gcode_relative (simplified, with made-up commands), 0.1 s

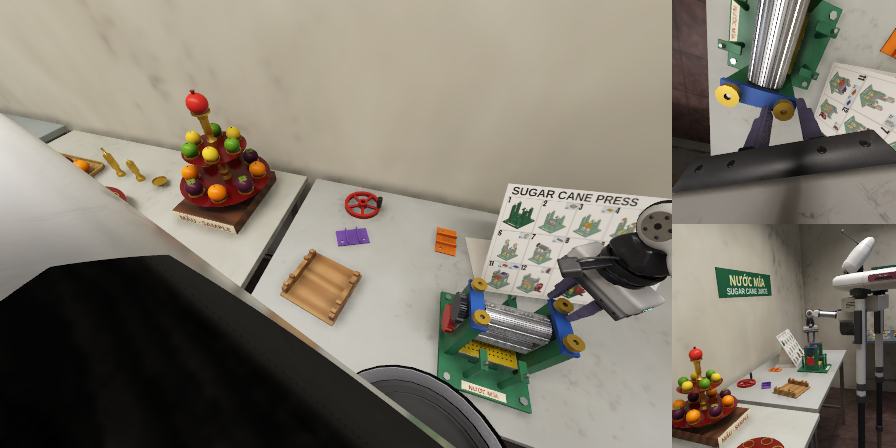R 648 -195 207, 0 0 -100, 67 74 0, 34. Base. Head 34 49. Camera 234 44 669, 54 37 -75, 57 -82 0

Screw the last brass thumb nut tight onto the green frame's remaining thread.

G91 G1 X0.0 Y0.5 Z-0.4 A-0.1 B-0.1 C0.8 S0.2
